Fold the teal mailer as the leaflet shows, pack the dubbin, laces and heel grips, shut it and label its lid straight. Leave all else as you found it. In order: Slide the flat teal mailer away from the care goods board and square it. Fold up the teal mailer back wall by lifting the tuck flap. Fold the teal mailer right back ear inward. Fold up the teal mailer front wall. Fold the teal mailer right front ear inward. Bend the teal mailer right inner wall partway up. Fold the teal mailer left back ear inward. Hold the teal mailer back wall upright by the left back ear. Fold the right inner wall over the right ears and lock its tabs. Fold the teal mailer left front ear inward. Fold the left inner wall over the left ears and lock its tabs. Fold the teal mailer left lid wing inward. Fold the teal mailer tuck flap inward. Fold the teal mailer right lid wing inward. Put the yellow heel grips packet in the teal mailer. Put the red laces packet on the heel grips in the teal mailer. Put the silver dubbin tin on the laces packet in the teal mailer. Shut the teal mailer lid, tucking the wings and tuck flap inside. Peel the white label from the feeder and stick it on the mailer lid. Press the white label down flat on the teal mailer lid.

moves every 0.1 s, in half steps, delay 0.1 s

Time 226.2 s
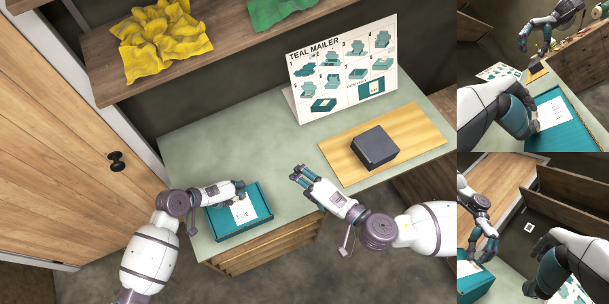C564 R518750335450567554455426550059t521518653i530598654m505598654e673743293 L464778333524596511416527453024t521464653i530420655m506419654e395730210

L523498447t501500500
L513512466t501498499
L503524490
L496530503t500499500
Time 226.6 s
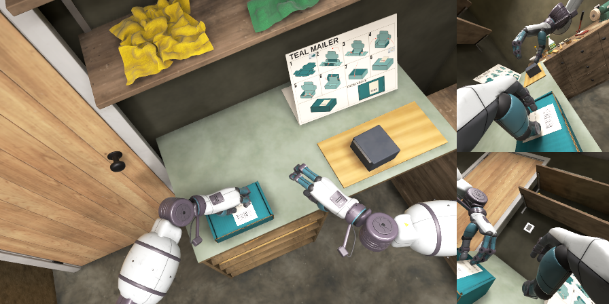C564 R518750334450567555455426549059t521518653i530598654m505598654e673743293 L467777325525596512416527453025t521465653i530420655m506419654e393728204

L496526503
hold
L502510501t498504501
L504488505t498506501
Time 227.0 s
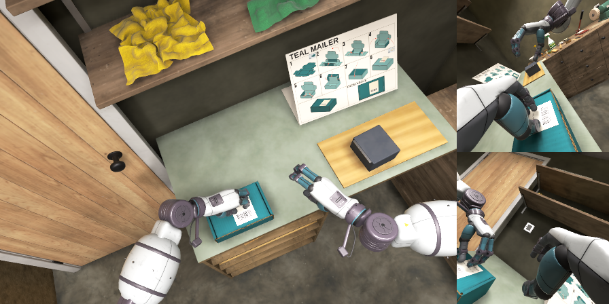C564 R518750334450567555455426550059t521518653i530598654m505598654e673743293 L466779325524596511416527453020t522460652i530420655m506419654e393729204

L512476490t499507502
L523480460t499504501
L523498447t501500500e487484460
L514514464
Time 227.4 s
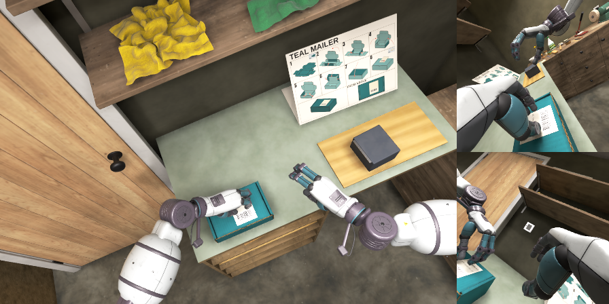C564 R518750335450567554455426550059t521518653i530598654m505598654e673743293 L470776320525596511416527453027t521466654i530420655m506419654e391727199

L500522491
L497532501t500499500
L496526503
hold
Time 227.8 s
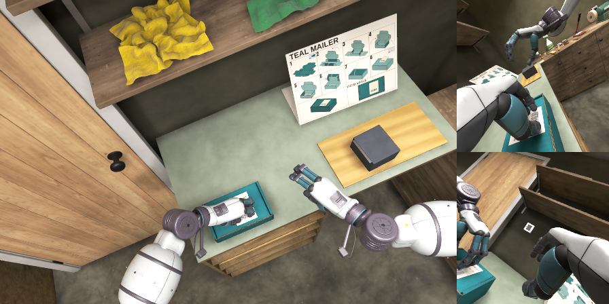C564 R518750334450567555455426550059t521518653i530598654m505598654e673743293 L470779317525596511416527453022t523462653i530420655m506419654e391727198

Lt498503501
Lt498505501
hold
Lt498506501
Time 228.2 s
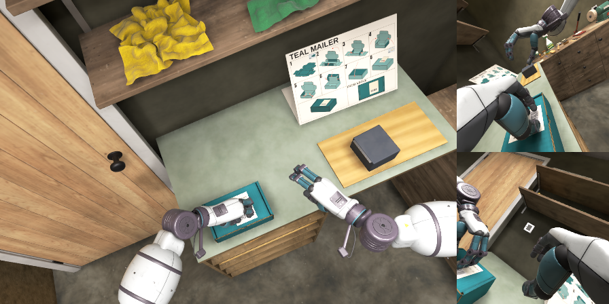C564 R518750334450567555455426550059t521518653i530598654m505598654e673743293 L469779317524596511416527453021t522461652i530420655m506419654e391727198

Lt498507502
L503500504t497507502
L504468505t497508502
L498434504t498513501i500496500m500496500
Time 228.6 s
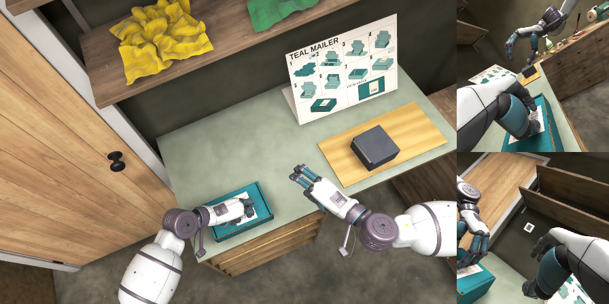C564 R518750335450567554455426550059t521518653i530598654m505598654e673743293 L470775318525596511416527453028t520467654i530419655m506419654e391727198

L484408496t500509500i500492500m500493500e488462492
L463410485t501507499i500490500m500490500e485458481
L439424480t502507499i500489500m500489500e485462468
L422444478t501508499i500489500m500489500e487470460
